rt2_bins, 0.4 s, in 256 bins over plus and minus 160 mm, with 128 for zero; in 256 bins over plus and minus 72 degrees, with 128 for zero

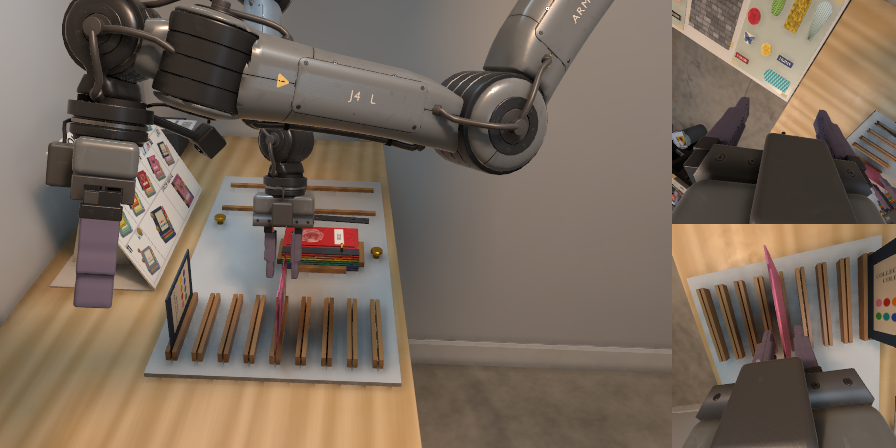R 342 -35 933, 15 31 -94, 90 -44 0, 29. L 635 266 1177, 25 28 -93, -12 -94 -31, 94. Base. Camera 657 779 1496, -39 -78 -48, -90 43 4

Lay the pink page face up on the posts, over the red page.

0 128 128 128 128 128 128 255 128 128 128 128 128 128 0 128 128 128
